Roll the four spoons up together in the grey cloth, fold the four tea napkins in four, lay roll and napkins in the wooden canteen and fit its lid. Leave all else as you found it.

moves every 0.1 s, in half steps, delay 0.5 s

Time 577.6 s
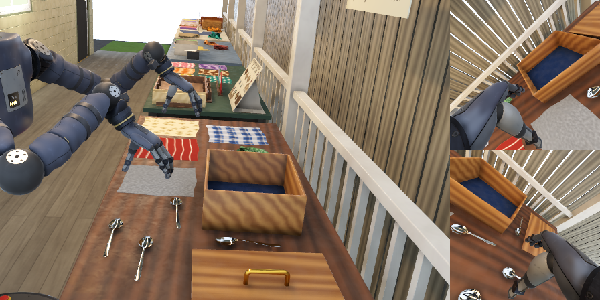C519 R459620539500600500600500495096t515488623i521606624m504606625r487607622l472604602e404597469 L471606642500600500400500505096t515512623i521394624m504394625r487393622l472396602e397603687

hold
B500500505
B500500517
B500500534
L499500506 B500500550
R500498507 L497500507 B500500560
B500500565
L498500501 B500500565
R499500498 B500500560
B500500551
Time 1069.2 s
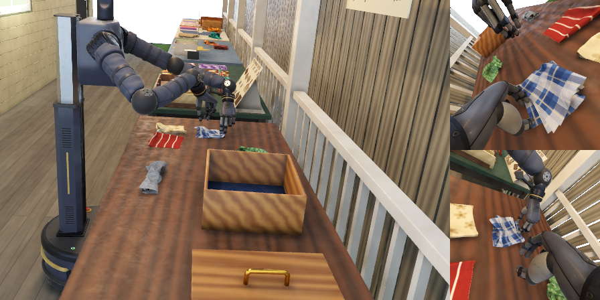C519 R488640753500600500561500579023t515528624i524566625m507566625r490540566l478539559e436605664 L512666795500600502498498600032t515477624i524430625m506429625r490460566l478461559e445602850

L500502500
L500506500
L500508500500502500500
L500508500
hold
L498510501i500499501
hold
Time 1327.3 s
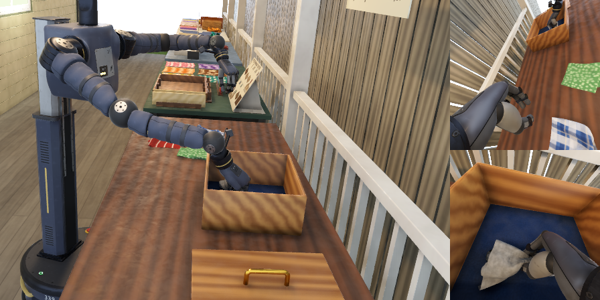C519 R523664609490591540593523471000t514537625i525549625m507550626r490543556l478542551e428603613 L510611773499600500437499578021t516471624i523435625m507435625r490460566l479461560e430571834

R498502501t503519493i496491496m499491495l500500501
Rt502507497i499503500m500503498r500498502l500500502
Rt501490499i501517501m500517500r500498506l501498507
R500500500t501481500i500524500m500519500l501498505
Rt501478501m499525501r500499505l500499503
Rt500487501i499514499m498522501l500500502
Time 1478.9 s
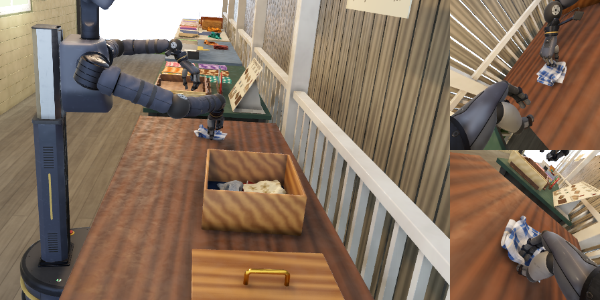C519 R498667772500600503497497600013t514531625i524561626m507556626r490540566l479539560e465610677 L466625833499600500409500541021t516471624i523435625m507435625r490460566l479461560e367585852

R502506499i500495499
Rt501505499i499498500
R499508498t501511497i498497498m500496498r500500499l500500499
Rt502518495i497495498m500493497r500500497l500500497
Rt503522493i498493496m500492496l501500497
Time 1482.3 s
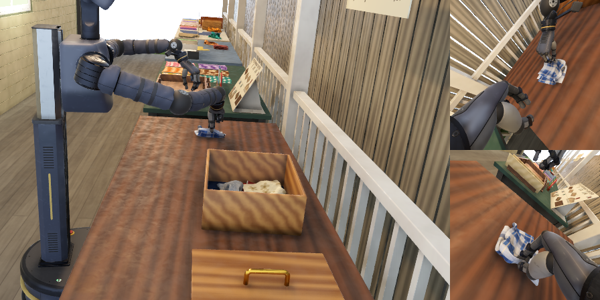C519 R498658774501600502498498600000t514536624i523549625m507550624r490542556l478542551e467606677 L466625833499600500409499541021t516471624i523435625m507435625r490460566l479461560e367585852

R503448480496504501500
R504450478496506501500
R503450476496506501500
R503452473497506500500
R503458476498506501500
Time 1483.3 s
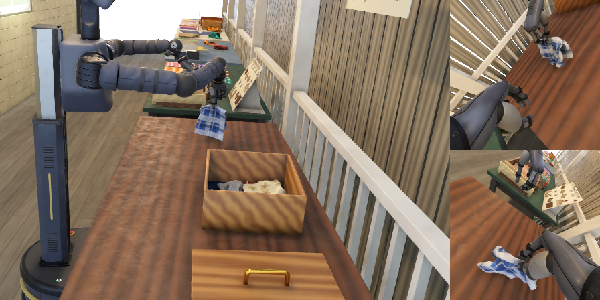C519 R498629770500600494505506600000t514536624i523549625m507550624r490542556l478542551e471588675 L466625833499600500409499541021t516471624i523435625m507435625r490460566l479461560e367585852

hold
hold
hold
hold
hold
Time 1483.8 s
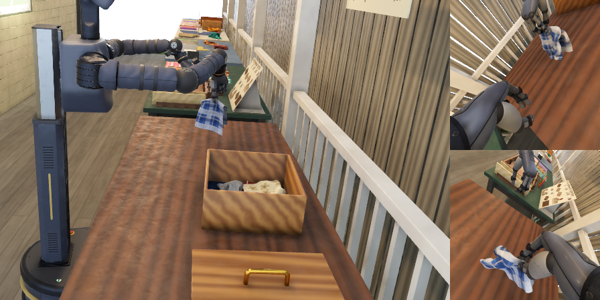C519 R499621766500600493508507599000t514536624i523549625m507550624r490542556l478542551e472584672 L466625833499600500409499541021t516471624i523435625m507435625r490460566l479461560e367585852

hold
hold
hold
hold
hold
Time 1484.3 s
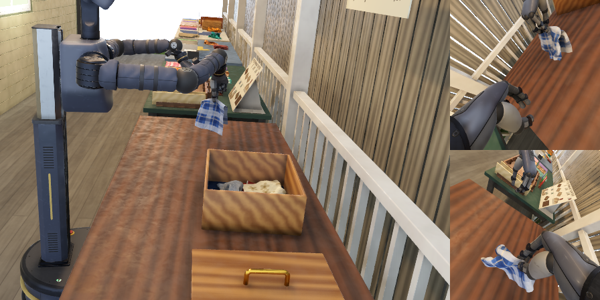C519 R499621766500600493508507599000t514536624i523549625m507550624r490542556l478542551e472584672 L466625833499600500409499541021t516471624i523435625m507435625r490460566l479461560e367585852

hold
hold
hold
hold
hold
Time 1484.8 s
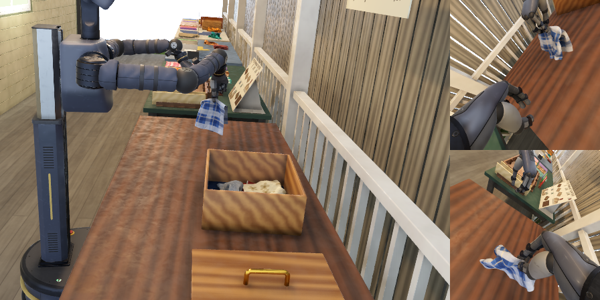C519 R499621766500600493508507599000t514536624i523549625m507550624r490542556l478542551e472584672 L466625833499600500409499541021t516471624i523435625m507435625r490460566l479461560e367585852

hold
hold
hold
hold
R505498489500508500500e502490486
R508496480500516500500
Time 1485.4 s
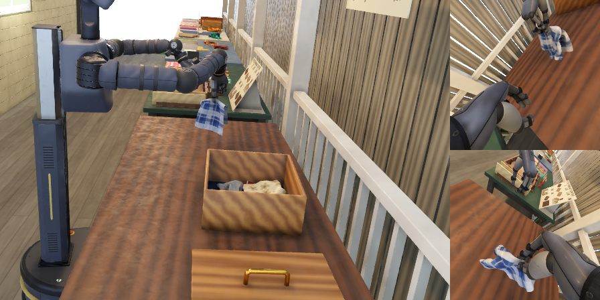C519 R499621766500600493508507599000t514536624i523549625m507550624r490542556l478542551e472584672 L466625833499600500409499541021t516471624i523435625m507435625r490460566l479461560e367585852

R511494470500522500500
R513494463498526501500
R515494460498528501500
R515494460498530501500
R515494460498530501500
R515492460500530500500
R517492458500532500500
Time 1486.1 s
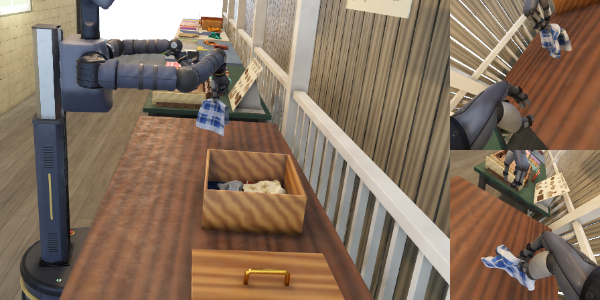C519 R501620761499600493521507597000t514536624i523549625m507550624r490542556l478542551e472582667 L466625833499600500409499541021t516471624i523435625m507435625r490460566l479461560e367585852

R517492458498532501500
R515494460498530501500e497482468
R515494460498530501500
R516492461497530500500
R516494461498530501500
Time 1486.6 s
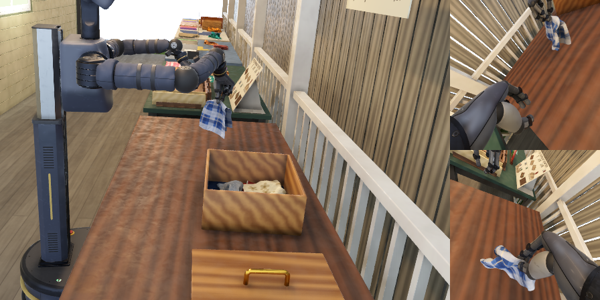C519 R505619749496600493549508587000t514536624i523549625m507550624r490542556l478542551e473580657 L466625833499600500409499541021t516471624i523435625m507435625r490460566l479461560e367585852

R515496462498530501500
R516496464498530501500
R516496467500530500500
R516496464500530500500
R516496464499530498500
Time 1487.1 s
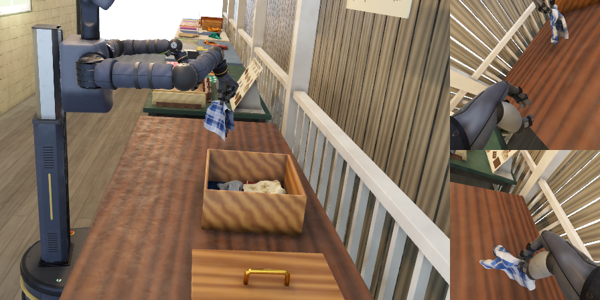C519 R509617738493600493572510569000t514536624i523549625m507550624r490542556l478542551e472577649 L466625833499600500409500541021t516471624i523435625m507435625r490460566l479461560e367585852

R516498467497530500500
R517498468498530501500
R517498468500530500500
R517500468500530500500e498490494
R517500468500530500500
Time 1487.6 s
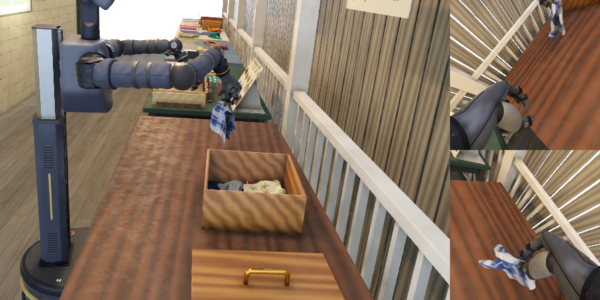C519 R514616728491599496589510545000t514536624i523549625m507550624r490542556l478542551e471575643 L466625833499600500409499541021t516471624i523435625m507435625r490460566l479461560e367585852

R518498470500530500500
R516500471498530501500
R516500471500530500500
R516500471499530498500
R517500468499532498500
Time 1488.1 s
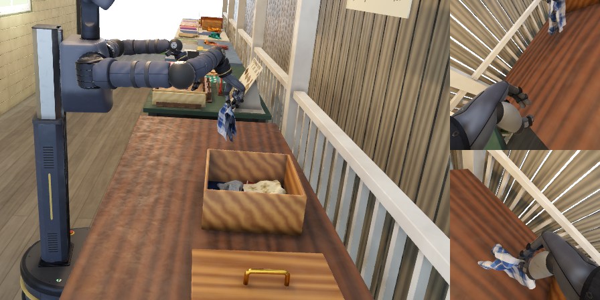C519 R518616719490599498598511517000t513537624i523549625m507550624r490542556l478542551e470574641 L466625833499600500409499541021t516471624i523435625m507435625r490460566l479461560e367585852

R515498470500530500500
R516500471500530500500
R516500471500530500500
R518500470498530501500e498492501
R517500468500530500500
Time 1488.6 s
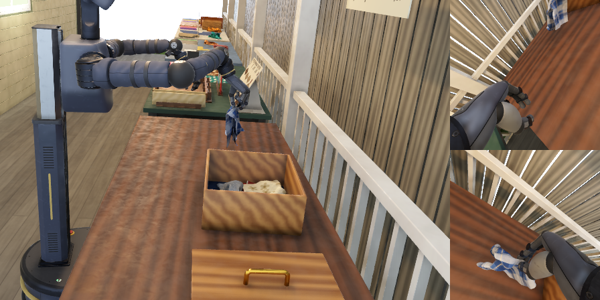C519 R523616711490599501599510488000t513537624i523549625m507550624r490542556l478542551e470573640 L466625833499600500409499541021t516471624i523435625m507435625r490460566l479461560e367585852

R515500470500530500500
R515502470500530500500
R518500470500530500500
R518500470500532500500
R518502470500532500500
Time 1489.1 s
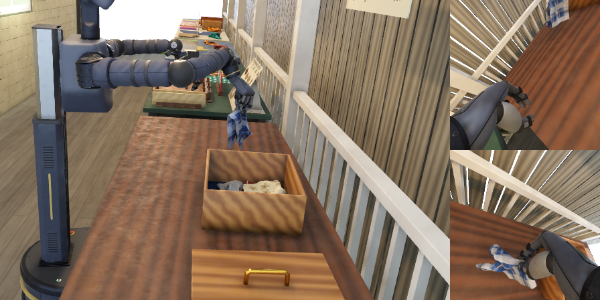C519 R528616703490599504591511459000t513537624i523549625m507550624r490542556l478542551e470572640 L466625833499600500409499541021t516471624i523435625m507435625r490460566l479461560e367585852

R517504468500530500500i498492497
R517504468500530500500
R517502468500530500500
R517502468500530500500
R517504468500530500500t503518494m499492497e501496512
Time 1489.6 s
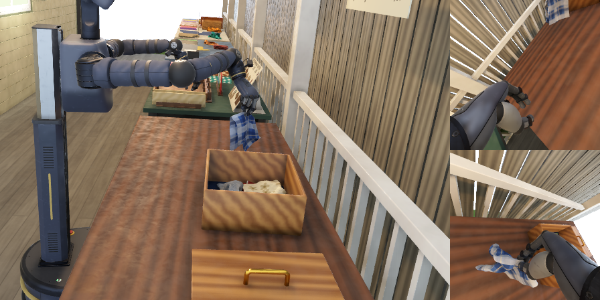C519 R533616694492599508575511434000t513537624i523548625m507550624r490542556l478542551e470572641 L466625833499600500409499541021t516471624i523435625m507435625r490460566l479461560e367585852

R518506467501530502500
R518504467501530502500
R517504466502530499500t503519493i497492497m498492496
R518506463502530499500
R517506458503530500500
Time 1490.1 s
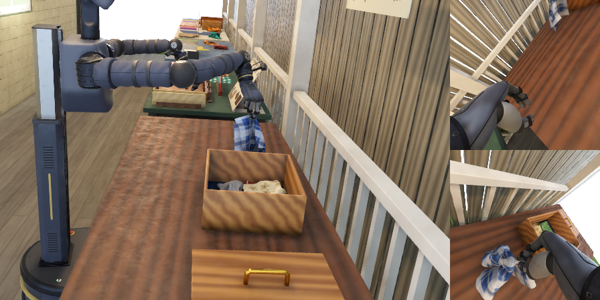C519 R538617686494599510552512416000t514537624i524547625m507550624r490542556l478542551e471573644 L466625833499600500409499541021t516471624i523435625m507435625r490460566l479461560e367585852

R517506456504530502500
R517508451504526502500
R513508446506522501500
R509508447507514500500
R505508452507506500500
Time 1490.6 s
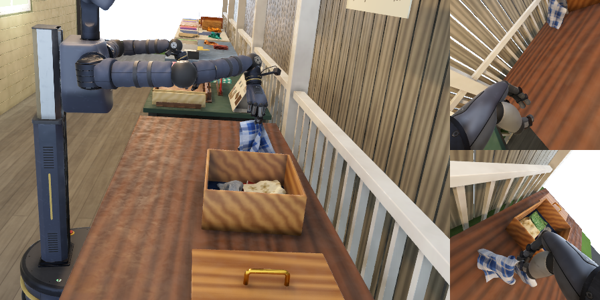C519 R543619676497599513525513404000t514537624i524547625m507549625r490542556l478542551e472574647 L466625833499600500409500541021t516471624i523435625m507435625r490460566l479461560e367585852

R501506460507502500500
R499504468507500500500e495496469
R500504476
R499502481503500500500
R500502490
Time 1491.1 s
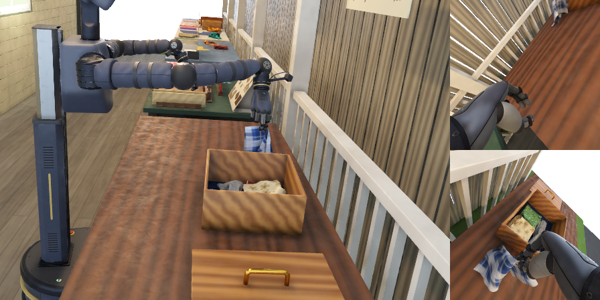C519 R546621662499598519506519402000t514537624i524548625m507549625r490542556l478542551e472576647 L466625833499600500409499541021t516471624i523435625m507435625r490460566l479461560e367585852

R500500497
hold
hold
hold
hold
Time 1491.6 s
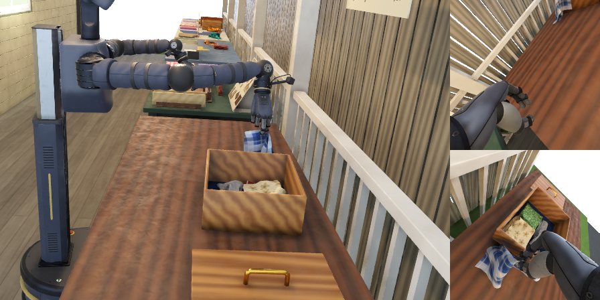C519 R546622655499597524505524403000t514537624i524548625m507549625r490542556l478542551e470576639 L466625833499600500409499541021t516471624i523435625m507435625r490460566l479461560e367585852

hold
hold
hold
hold
hold
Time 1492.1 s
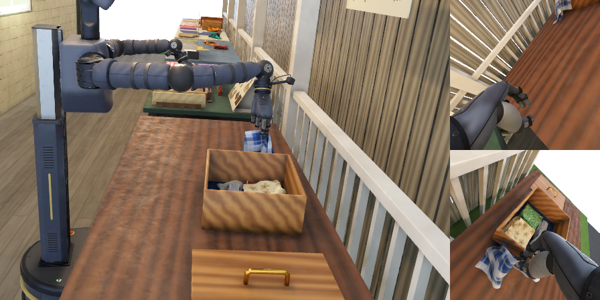C519 R546622655499597524505524403000t514537624i524548625m507549625r490542556l478542551e470576639 L466625833499600500409499541021t516471624i523435625m507435625r490460566l479461560e367585852

R500494503500498500500 L502500499498498501500t499508500i500492500m500492500
R497486507500496500500 L503498498494498502500t499514500i500487500m500487500
R495480511497494500500 L505498497491496501500m500488500
R495474513497494500500 L507498495490496503500
R494468519497492500500 L507498493488494504500
R492466520496490498500 L509498491486494505500
R492460523494488499500 L510496493485492506500
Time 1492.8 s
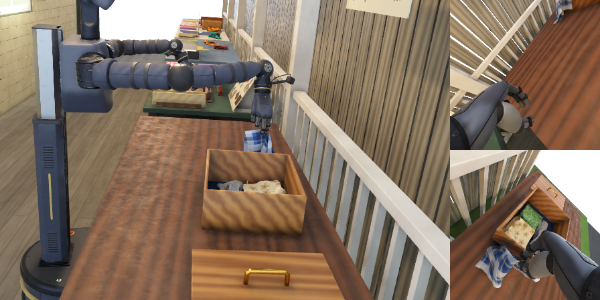C519 R546621655498597524506524403000t514537624i524548625m507549625r490542556l478542551e470576639 L467625833499600499408499540028t515474624i523432625m507432625r490460566l479461560e367585852

R491454526494486499500 L511496492485490506500
R486452532494484499500 L512498489480490507500
R482452537494480499500 L513498488477490506500
R480456544493476497500 L514498485476490505500
R477462546495474496500e495474496 L514500482478490504500
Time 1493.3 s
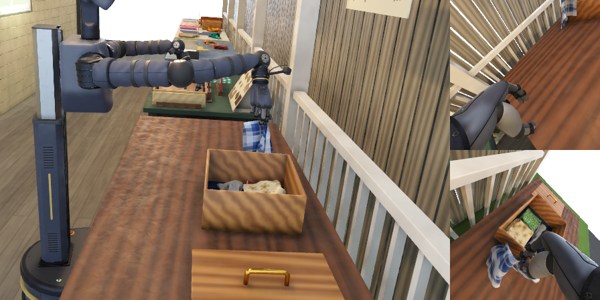C519 R545614659498598521513521403000t514537624i524548625m507549625r490542556l478542551e470572640 L468624831496599488407500536048t514485624i523422625m507422625r490460566l479461560e370586852

R472472547496474498500e493470493 L516502484479490505500
R472478547496472498500e488460494 L513502483481492504500
R472486547496472498500e489464495 L513502483482492503500
R469488547496474498500e492480496 L511502485484492502500
R469490547498472497500t503519493e497490495 L511504485484492502500
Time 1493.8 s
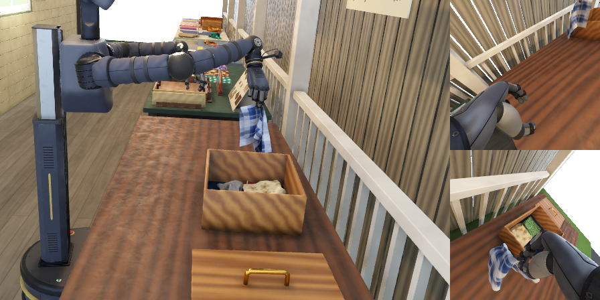C519 R540600670496599514533514407000t514537624i524547625m507549625r490542556l478542551e469566641 L472623827492594467403501526048t514485624i523422625m507422625r490460566l479461560e374588851

R469492547499472498500e498496497 L511504485484494502500
R469492547499474498500e497494500 L511504485485494503500
R469492547498472497500e498494501 L511504485485494503500
R469492547498472497500e498490504 L510504483484492502500
R469492547498474497500 L510504483484492502500
